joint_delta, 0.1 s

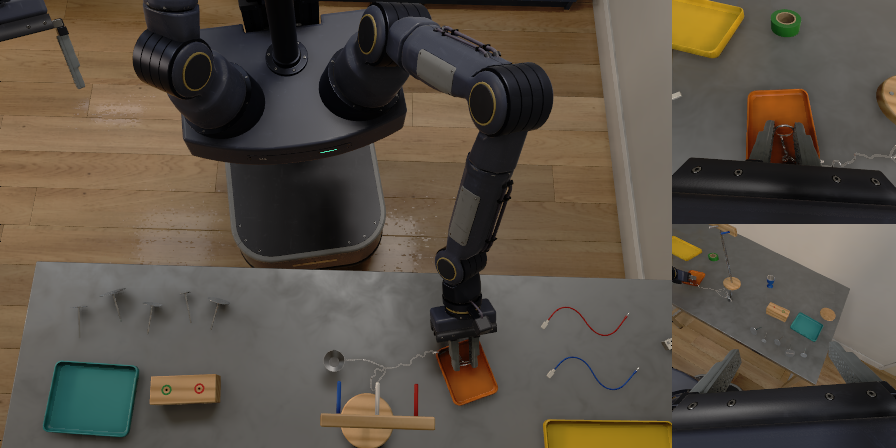R joints 38 -47 -10 107 22 79 100, 216 -355 451, 75 12 -65, 35 -91 24, 110. L joints 5 50 -6 99 17 -18 147, 636 255 28, 72 2 -70, 3 -100 0, 23. Torso joints 504. Camera 703 1 1191, -30 4 -95, 14 99 0

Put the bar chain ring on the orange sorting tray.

L509513503479496508498490
